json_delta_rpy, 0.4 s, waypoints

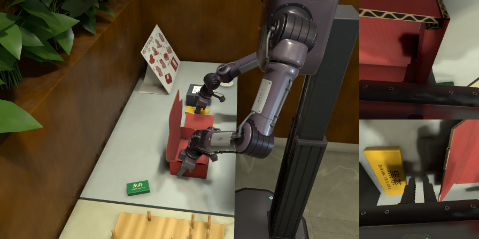R 373 -276 38, 35 0 -94, 2 100 1, 14. L 394 134 24, 41 -1 -91, 2 100 0, 9. Base. Camera 240 1082 1027, 13 -79 -60, -99 -15 -2

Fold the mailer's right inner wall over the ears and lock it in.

{"right": {"position": {"x": 2.7, "y": 7.0, "z": 0.3}, "rotation": {"roll": -0.2, "pitch": 0.1, "yaw": 0.3}}, "left": {"position": {"x": -0.6, "y": 0.5, "z": -12.2}, "rotation": {"roll": 0.0, "pitch": -0.6, "yaw": -0.1}, "grip": 0.06}, "base": {"forward": 0.2, "left": 0.2, "turn_left": 0.0}}
